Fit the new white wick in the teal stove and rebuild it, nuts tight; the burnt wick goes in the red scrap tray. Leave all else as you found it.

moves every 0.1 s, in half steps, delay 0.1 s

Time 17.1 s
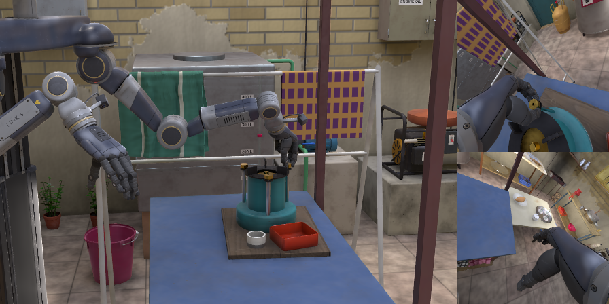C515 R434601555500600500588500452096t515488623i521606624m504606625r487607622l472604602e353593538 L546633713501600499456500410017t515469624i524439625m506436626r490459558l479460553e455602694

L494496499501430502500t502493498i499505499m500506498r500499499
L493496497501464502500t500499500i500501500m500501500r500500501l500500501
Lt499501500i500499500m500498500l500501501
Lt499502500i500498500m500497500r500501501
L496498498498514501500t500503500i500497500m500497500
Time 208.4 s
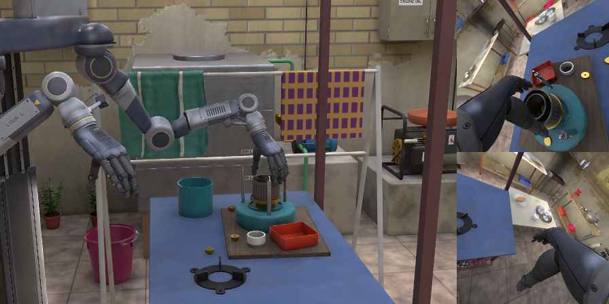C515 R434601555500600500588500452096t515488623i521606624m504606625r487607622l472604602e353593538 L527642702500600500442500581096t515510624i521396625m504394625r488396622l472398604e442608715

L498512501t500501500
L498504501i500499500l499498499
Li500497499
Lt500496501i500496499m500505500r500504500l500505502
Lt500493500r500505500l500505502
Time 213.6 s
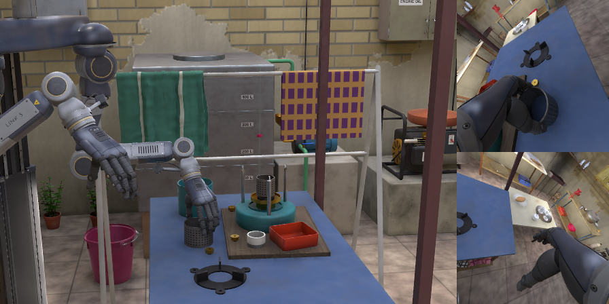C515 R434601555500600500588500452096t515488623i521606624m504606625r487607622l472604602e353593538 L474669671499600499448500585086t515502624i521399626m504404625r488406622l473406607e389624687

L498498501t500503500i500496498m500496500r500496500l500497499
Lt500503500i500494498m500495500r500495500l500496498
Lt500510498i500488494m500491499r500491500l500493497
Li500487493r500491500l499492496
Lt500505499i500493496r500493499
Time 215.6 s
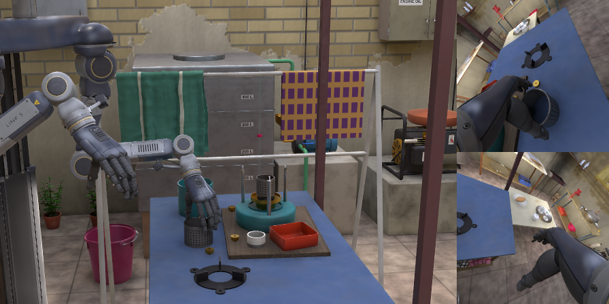C515 R434601555500600500588500452096t515488623i521606624m504606625r487607622l472604602e353593538 L474665671499600499448500585096t515513622i521393624m504393625r488392621l472395602e389624687

L516412511t500497501i500504501m500504500r500503501l500503502
L542420525500498500500t500489502i500512502m500512501r500511501l500509505
L565436539
L577446546500498500500t500491501i500505500m500506500r500511500l500504502e595492561
L581450550500496500500t500495500i500503500m500505500r500504500l501503502
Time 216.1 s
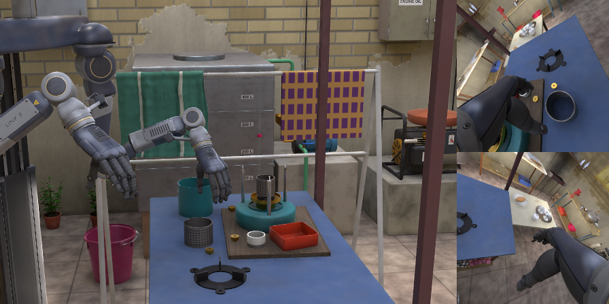C515 R434601555500600500588500452096t515488623i521606624m504606625r487607622l472604602e353593538 L485645678499600500447500585084t515503624i521405626m504403626r488402622l472403606e403625695

L582452552500496500500t500497501i500501500m500501500r500503500
L582450548499496498500t500492501i500504500m500503500
L580450549t500498500i500499500m500501500
L580450549501496497500t500494500i500502500m500502500
L582450548t500503499i500500499
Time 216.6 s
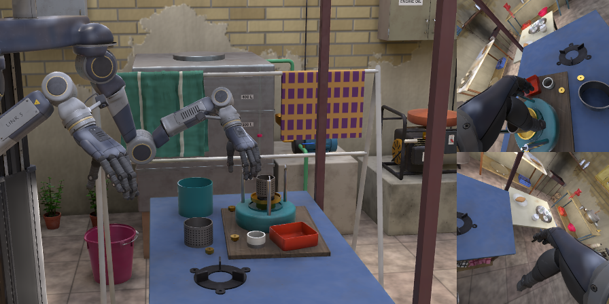C515 R434601555500600500588500452096t515488623i521606624m504606625r487607622l472604602e353593538 L508632691499600500444500583074t515496625i521407626m504407625r488406622l473405607e428618710

L579454547502496499500t500498500i500503500m500502500
L565472539t500504500i500499500m499500500l500501501
L547496529499498498500t500503500m500499500
L526518519m500499500
L510530508l500499500
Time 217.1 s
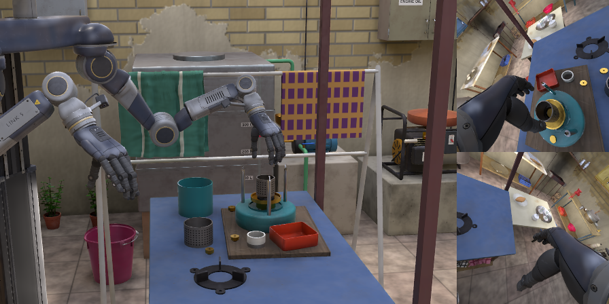C515 R434601555500600500588500452096t515488623i521606624m504606625r487607622l472604602e353593538 L526625702499600499442500582076t515499625i521407626m504407625r488406622l472406607e445605717

L500522500
L497508499
L497500499502500499500
hold
hold
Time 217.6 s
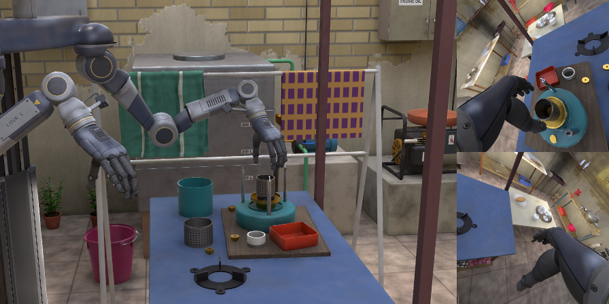C515 R434601555500600500588500452096t515488623i521606624m504606625r487607622l472604602e353593538 L527629702500600500442500582077t515499625i521407626m504407625r488406622l473406608e445605717

hold
hold
L496496500
hold
L497498499
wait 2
L497520499
L496542500t500498500i500503500m500504500r500504500l500502501
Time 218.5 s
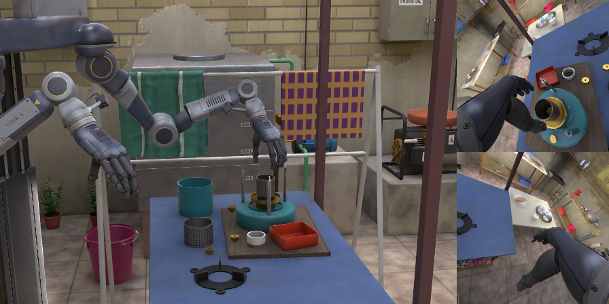C515 R434601555500600500588500452096t515488623i521606624m504606625r487607622l472604602e353593538 L527630702500600500442500582077t515499625i521407626m504407625r488406622l473406608e444606717

L497550499t500497500i500504500
L497546499t500499500i500499500m500500499
L497542499t500496500i500501500m500501500
L497536499t500499500
L497520499t500498500
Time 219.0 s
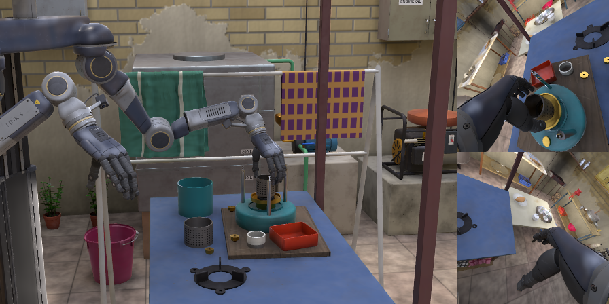C515 R434601555500600500588500452096t515488623i521606624m504606625r487607622l472604602e353593538 L527643702499600500442500582071t515496625i521409626m504410625r488410622l473408608e441609715

Lt500494500i500504500m500503500
Lt500499500i500501500m500501500
Lt500495500i500503500m500502500r500506500l500506501
Li500504500m500505500r500505500l500505501
Lt500497500r500505500l500505500
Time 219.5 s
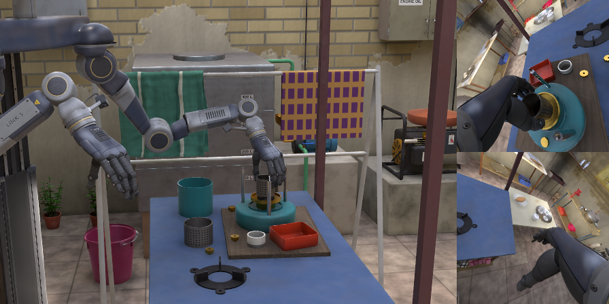C515 R434601555500600500588500452096t515488623i521606624m504606625r487607622l472604602e353593538 L527644702500600500442500582064t515492625i521413626m504413625r488413622l473412609e441609714

Lt500497500i500504500m500505500r500505500l500504500
Lt500497500i500504500m500505500r500505500l500505500
Li500505500m500505500r500505500l500505500
Lt500502500i500505500m500500499r500505500l500505500
Li500505500m500499500r500505500l500505500
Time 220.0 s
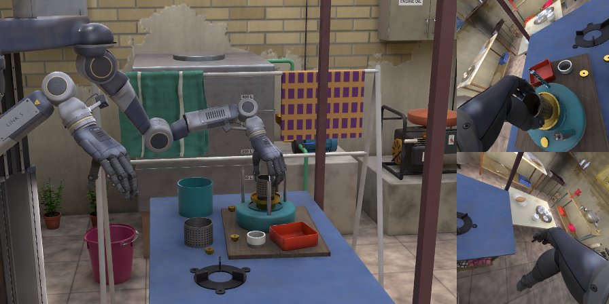C515 R434601555500600500588500452096t515488623i521606624m504606625r487607622l472604602e353593538 L527644702500600500442500582055t515490625i521420626m504419626r488421622l473420609e441609714

Lt500498500i501500500m500501500l500503500
Lt501492499i500501499m500503500
Lt501487499i500503499m500504499
Li500505499
Lt500489499i500508500m500506499r500502500l500501500
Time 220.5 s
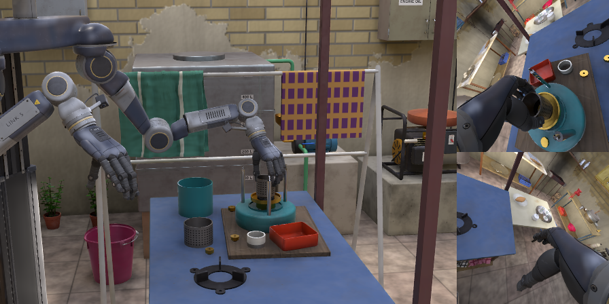C515 R434601555500600500588500452096t515488623i521606624m504606625r487607622l472604602e353593538 L527644702500600500442500582053t516488624i521420625m504419625r488425622l473423609e441609714

Lt500489499
hold
Ll500501500
hold
L498496501
L498486501
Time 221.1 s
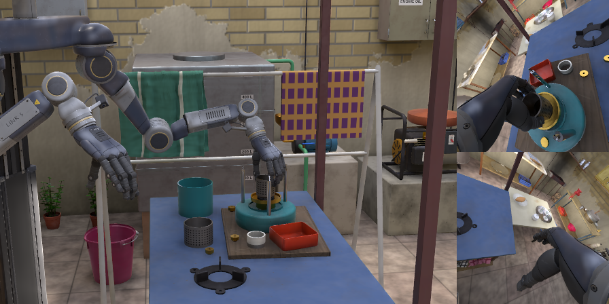C515 R434601555500600500588500452096t515488623i521606624m504606625r487607622l472604602e353593538 L527644702500600500442500582053t516488624i521421626m504420625r488426622l473425609e441609714

L497476499
L497472499
L498476501e504494510
L498484501e501494509
hold
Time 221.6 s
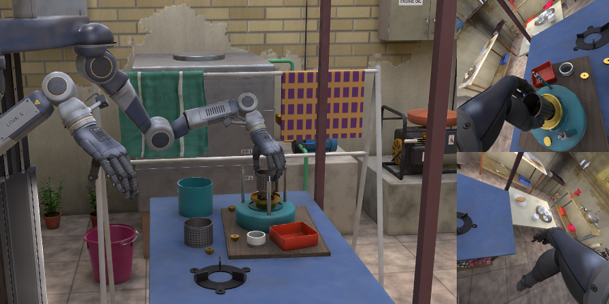C515 R434601555500600500588500452096t515488623i521606624m504606625r487607622l472604602e353593538 L527639702500600500442500582053t516488624i521421626m504420625r488426622l472425609e442608716

L497498499
hold
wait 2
L496474500
L497448502
L496424505
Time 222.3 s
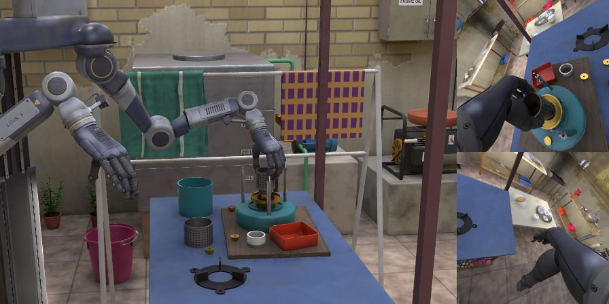C515 R434601555500600500588500452096t515488623i521606624m504606625r487607622l472604602e353593538 L527637702500600500442500582053t516488624i521421626m504420625r488426622l472425609e442608716

L494412509500498500500
L483422525
L473446543498496501500
L461480562498494501500
L453510575500492500500
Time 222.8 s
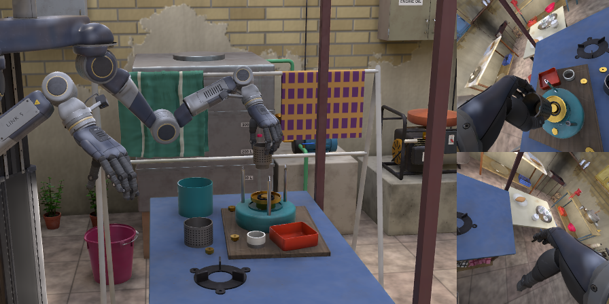C515 R434601555500600500588500452096t515488623i521606624m504606625r487607622l472604602e353593538 L524618708500600500441500580053t516488624i521421626m504420625r488426622l472425609e445603720

L450528581500492500500
L450534581498492501500
L451536580498492501500
L451538580500492500500
L451538580500492500500
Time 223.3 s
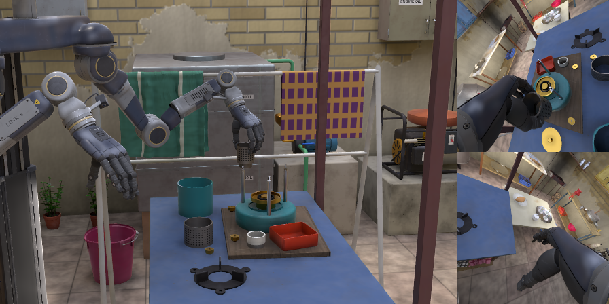C515 R434601555500600500588500452096t515488623i521606624m504606625r487607622l472604602e353593538 L511625729500600499434501576053t516488624i521421626m504420625r488426622l472425609e435608725

L451538580500492500500
L450542579501492502500e468504520
L453548575501494502500
L461560562500494500500
L472576546
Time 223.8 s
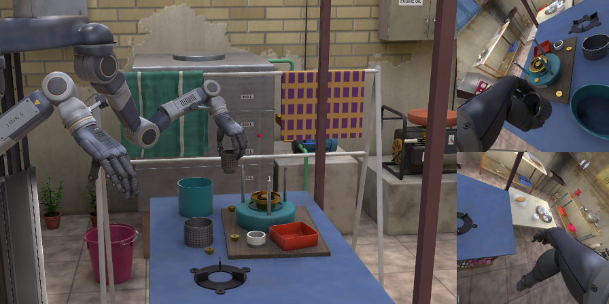C515 R434601555500600500588500452096t515488623i521606624m504606625r487607622l472604602e353593538 L497637751499600498429501571053t516488624i521421626m504420625r488426622l472425609e426610729

L483590525500498500500
L492594510
L497582502t499488499i499506499m501505500
L497564499
L497544499
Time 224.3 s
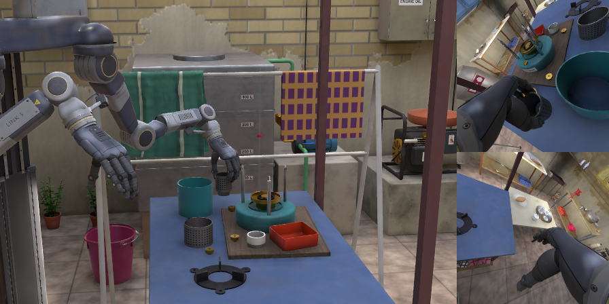C515 R434601555500600500588500452096t515488623i521606624m504606625r487607622l472604602e353593538 L494661758499600498428501569053t515488624i521421626m504420625r488426622l472425609e423612728

L497526499t500491499i500505499m500504499
L497510499t500497500i500502500m500501500
Lt500501500i500499500m500499500r500499500l500499500
Lt500502500i500498500m500498500r500497500l500497500
Lt500503500i500496500m500496500r500496500l500496500
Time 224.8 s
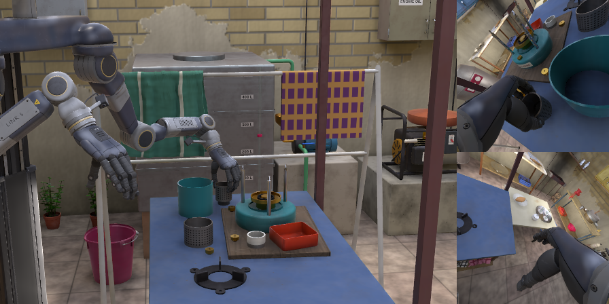C515 R434601555500600500588500452096t515488623i521606624m504606625r487607622l472604602e353593538 L493668758499600498428501569055t515490624i521420625m504419626r488426622l472424609e423612727

Lt500504500i500496500m500496500r500495500l500495500
Lt500510500i500488500m500490500r500483500l500483498
Lt500507500l500485498
hold
hold
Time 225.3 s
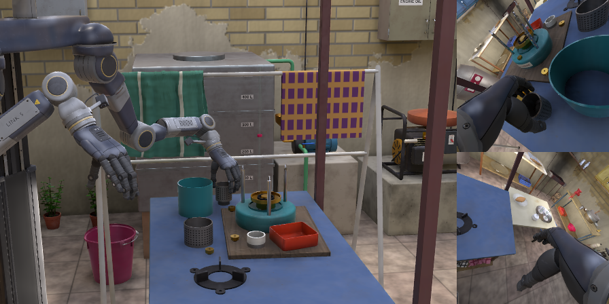C515 R434601555500600500588500452096t515488623i521606624m504606625r487607622l472604602e353593538 L493668758499600498428501569075t515499624i521408625m504408626r488408622l472406608e423612727

hold
hold
L500474500
L499448498
L504432491
L511430476500502500500t500504500i500496500m500495500r500496500l500496498
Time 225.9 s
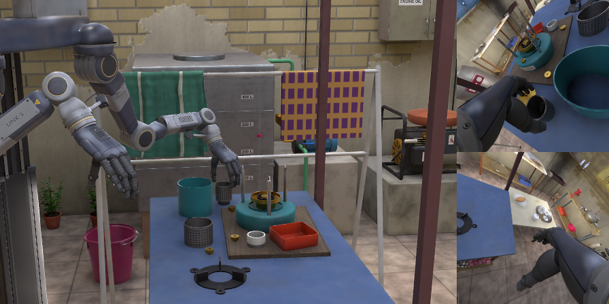C515 R434601555500600500588500452096t515488623i521606624m504606625r487607622l472604602e353593538 L494661758499600498428501569077t515499624i521407625m504408626r488407622l472406607e423612727

L526440451502504499500t500512499i500488499m500487500r500490500l500490495
L539452430500506500500t500517496i500483496m500482497r500484497l500488493
L546456419500508500500r500486497
L549454417500508500500e521496489
L546456416500508500500l499496497
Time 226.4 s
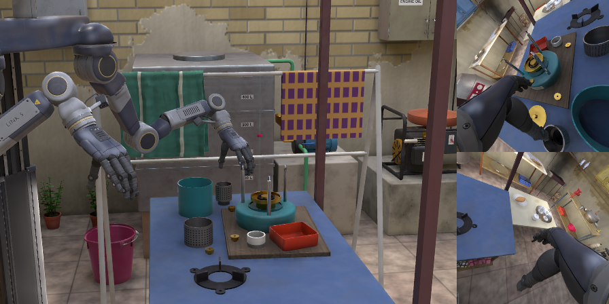C515 R434601555500600500588500452096t515488623i521606624m504606625r487607622l472604602e353593538 L504646741499600499431500573096t515516621i521390622m504390623r488390620l473396602e426613724

L545456417501508497500
L546456416499508498500
L548456418500508500500
L548456418502508499500l499496497
L546458419501508497500
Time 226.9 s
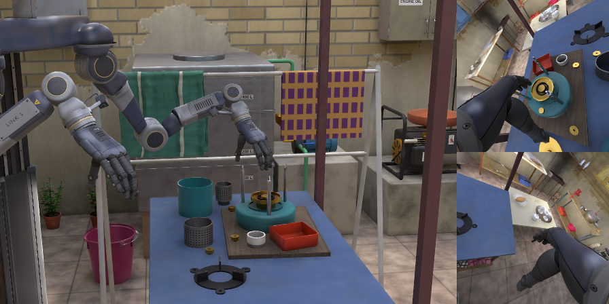C515 R434601555500600500588500452096t515488623i521606624m504606625r487607622l472604602e353593538 L517634718499600500437500578096t515517620i521389621m504389623r488389619l473395602e435610721

L540462428499508498500
L531472440500506500500
L519492462l499496497
L508510483499502498500
L501512494
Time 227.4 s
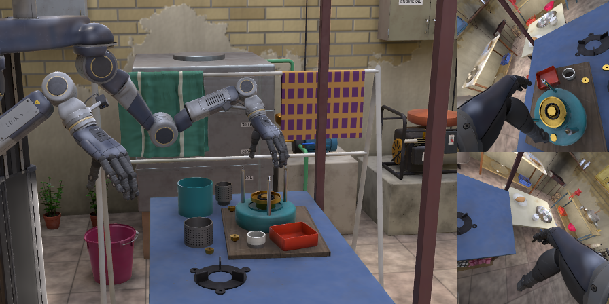C515 R434601555500600500588500452096t515488623i521606624m504606625r487607622l472604602e353593538 L527628702500600501441499581096t515517620i521389621m504388623r488389619l472394601e444605717

hold
Ll499496497
hold
hold
L498522501
L498548501l499496497
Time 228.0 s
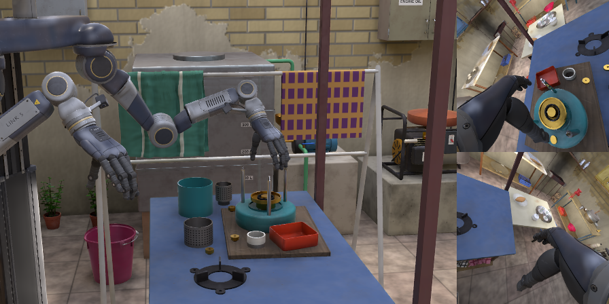C515 R434601555500600500588500452096t515488623i521606624m504606625r487607622l472604602e353593538 L527630702501600500442500581096t515517620i521389621m504388623r488389619l472393600e444606717

L498574501
L498590501500500500500
L498586501
L498570501t500498501i500501501m500501500r500502501l500501501
L497552499t500495502i500503501m500502501e494504502
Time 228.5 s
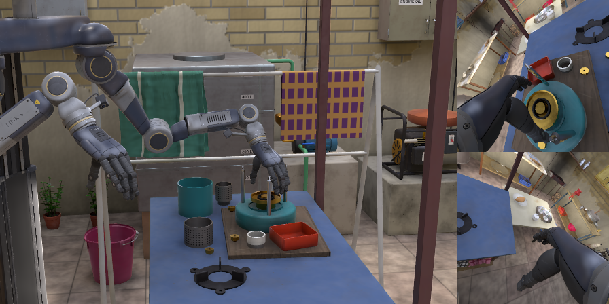C515 R434601555500600500588500452096t515488623i521606624m504606625r487607622l472604602e353593538 L527651702500600500442500581096t515517620i521389621m504389623r488389619l472392600e441609714

L497536499t500498501i500502501m500502501
L498518501t500495501i500503501
Lt500501500i500499500
Li500500501
Lt500500501i500503502m500504502r500504501l500505503
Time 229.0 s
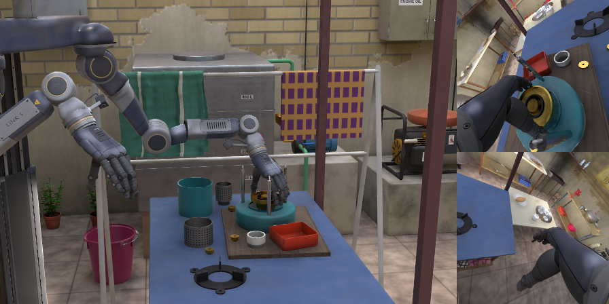C515 R434601555500600500588500452096t515488623i521606624m504606625r487607622l472604602e353593538 L527658702500600500442500581096t515513622i521391623m504391624r488391620l472393601e440610714

Lt500496502i500506503m500505502r500505501
Lt500495502i500507502m500505501r500504501
Lt500495501m500505500r500507501
Lt500501500i500499500m500505500
Lm500505500r500506500
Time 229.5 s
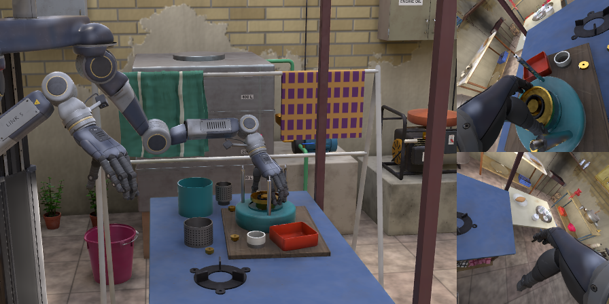C515 R434601555500600500588500452096t515488623i521606624m504606625r487607622l472604602e353593538 L527658702500600500442500581096t515513622i521398625m504397625r488398622l472398604e439610714

Lm500505500r500505500l500497498
Lm500505500r500505500
Lt500494502i500501500m500501500r500501500l500497498
Lt500488503i500503501m500501500l500498498
Lt500483504i500505501m500502500l500498499
Lt500483504i500505501m500504500
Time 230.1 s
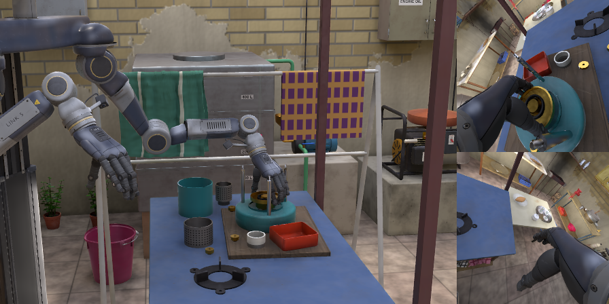C515 R434601555500600500588500452096t515488623i521606624m504606625r487607622l472604602e353593538 L527658702500600500442500581096t515512623i521398626m504401625r488404622l472395601e439610714

Lt500484503i500509502m500508500r500502500
Ll500502501
Lm500509501
Lt499485503r500502500
Li499507502l500499499
L498496501
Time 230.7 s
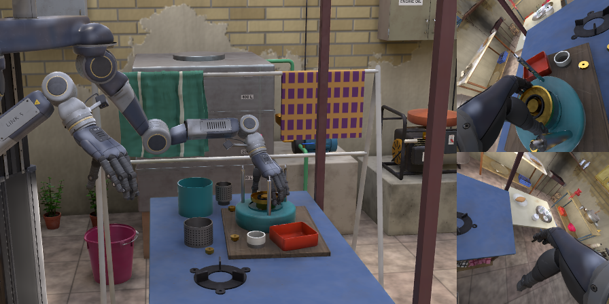C515 R434601555500600500588500452096t515488623i521606624m504606625r487607622l472604602e353593538 L527658702500600500442500581094t515509624i521399626m504401625r488405621l472395602e440610714

L497488502
L498478501
L497472499
L497474499
L498484501
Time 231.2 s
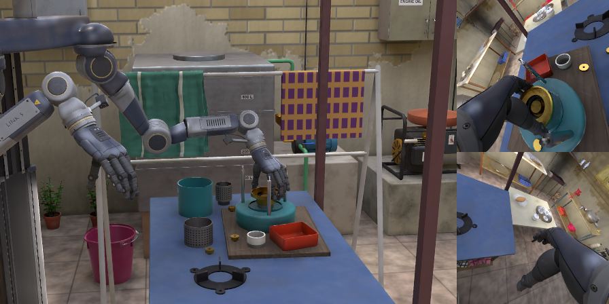C515 R434601555500600500588500452096t515488623i521606624m504606625r487607622l472604602e353593538 L527654702500600500442500581095t515510624i521399626m504401625r488405621l472394601e440610714

hold
hold
L497498499
L497494499
L497478499
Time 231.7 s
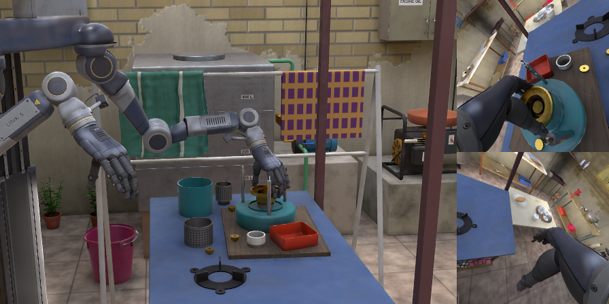C515 R434601555500600500588500452096t515488623i521606624m504606625r487607622l472604602e353593538 L527652702500600500442500581095t515510624i521399626m504401626r488405621l472394601e440610714

L497458499
L498432501
L496410500
L493396500
L486396500
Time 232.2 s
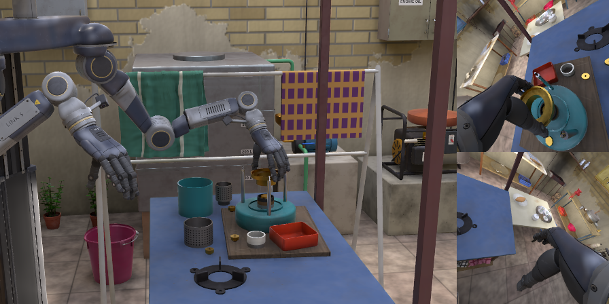C515 R434601555500600500588500452096t515488623i521606624m504606625r487607622l472604602e353593538 L527636702500600500442500581095t515510624i521399626m504401626r488405621l472394601e442608716

L464416499
L438444499499502503500
L415480500499504503500
L398508500499504503500
L393524499499506503500t499485503m501507500r500502500
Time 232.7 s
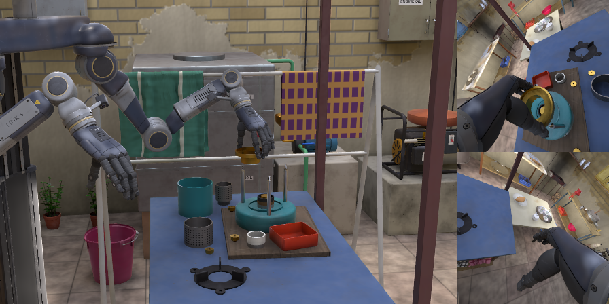C515 R434601555500600500588500452096t515488623i521606624m504606625r487607622l472604602e353593538 L512621702500600500443500582095t515510624i521399626m504401626r488405621l472394601e439609717

L395532498
L396540497501504502500
L400548499501506502500
L415564500
L433582499498502501500
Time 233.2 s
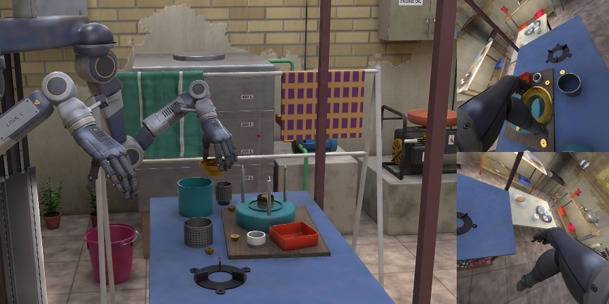C515 R434601555500600500588500452096t515488623i521606624m504606625r487607622l472604602e353593538 L484631702499600501447499585095t514510624i521399626m504401625r487406621l472394601e417622708

L457596499498502501500
L478604499
L491608501
L497606502
L498594501
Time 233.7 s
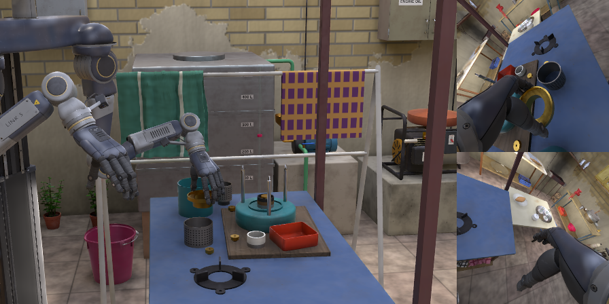C515 R434601555500600500588500452096t515488623i521606624m504606625r487607622l472604602e353593538 L476659701498600500447499585095t514510624i521399626m504401625r487406621l472394601e401625695

L498576501
L497552499
L497530499t500489502i499505501m501505500r500500501
L498512501t500496501i500502500m500502500r500500501
Lt500501500i500499500m500499500r500499500l500499499
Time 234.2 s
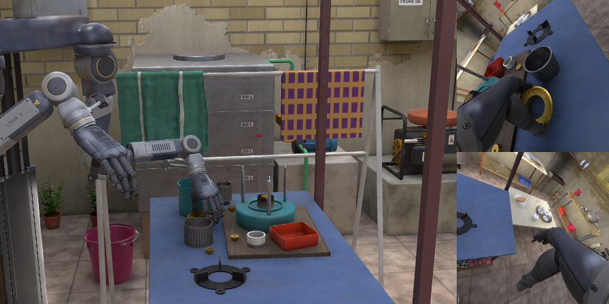C515 R434601555500600500588500452096t515488623i521606624m504606625r487607622l472604602e353593538 L476675701498600500448499585095t514511623i521399626m504402625r487406622l472394601e399625692

Lt500501500i500497499m500497500r500498499l500498498
Lt500501500i500495498m500495500r500496499l500496497
Lt500502499i500494497m500495500r500495500l500495497
Lt501506496i500486493m500490497r500486498l500495497
Lt501505497i500484492m500491497r500487497
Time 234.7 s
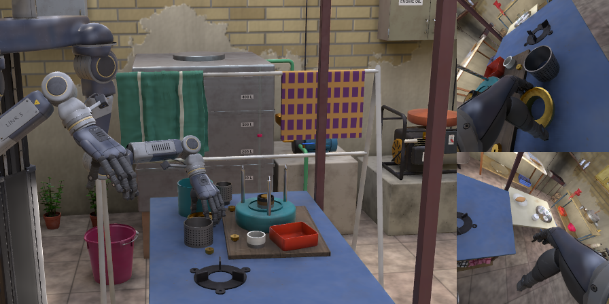C515 R434601555500600500588500452096t515488623i521606624m504606625r487607622l472604602e353593538 L476675701499600500447499585096t514514622i521398625m504396625r487400621l472389597e399625692

Lt501503498i500490495r500490498l500501501
Li500498498r500496499l500503503
Lt500499501i500501500
Li500499499
hold
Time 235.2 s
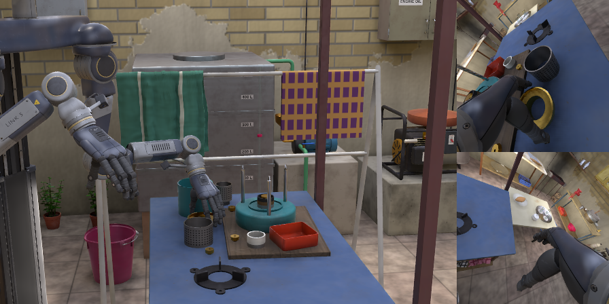C515 R434601555500600500588500452096t515488623i521606624m504606625r487607622l472604602e353593538 L476675701499600500447499585096t515518620i521392623m504389623r487388619l472391599e399625692

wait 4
L501500502
hold
hold
hold
L498476501
L498450501
